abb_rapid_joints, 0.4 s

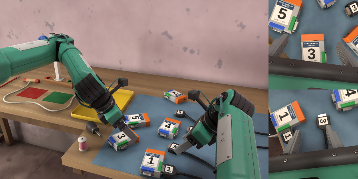R joints 75 20 -71 73 -74 88 -74, 633 -5 64, -32 47 -82, 82 57 1, 57. L joints 84 46 -93 134 -133 86 90, 511 151 56, 56 -1 -83, -2 -100 0, 110. Torso joints 527. Camera 270 -464 544, 35 81 -46, 92 -40 0
T_ROB_R: MoveAbsJ [74.9,20.1,-71.3,72.9,-74.3,88.1,-73.8], vmax, fine, tool0;
T_ROB_R: g_MoveTo 56.9;
T_ROB_L: MoveAbsJ [83.8,45.5,-93.5,133.8,-132.7,86.4,89.5], vmax, fine, tool0;
T_ROB_L: g_MoveTo 109.8;
Set_torso [526.5];

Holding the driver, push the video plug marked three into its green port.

T_ROB_R: MoveAbsJ [75.2,19.1,-71.4,71.8,-74.4,87.9,-73.4], vmax, fine, tool0;
T_ROB_L: MoveAbsJ [85.0,51.6,-93.8,134.3,-127.5,73.6,69.2], vmax, fine, tool0;
